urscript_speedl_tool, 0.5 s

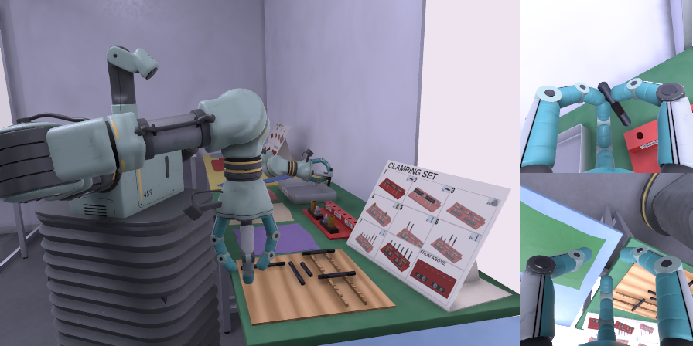R -29 275 579, 0 100 0, -9 0 100, 40, tips 0 -29 147, 24 14 147, -24 14 147. L 279 321 1501, 98 16 10, 10 0 -99, 7, tips 0 15 132, 6 -7 131, -6 -8 130. Base. Camera 486, -1 20 98, 100 3 0

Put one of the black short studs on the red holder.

speedl(in_tool([0.000, 0.000, 0.000, 0.00, 0.00, 0.00]), a=5) # right
rq_move(183) # right
set_thumb([0.000, 0.000, 0.000]) # right
set_index([0.000, 0.000, 0.000]) # right
set_middle([0.000, 0.000, 0.000]) # right
speedl(in_tool([-0.058, 0.001, 0.026, -0.27, -0.03, -0.01]), a=5) # left
rq_move(255) # left
set_thumb([0.000, 0.000, 0.000]) # left
set_index([0.000, 0.000, 0.000]) # left
set_middle([0.000, 0.000, 0.000]) # left
set_base([0.000, 0.000, 0.000])
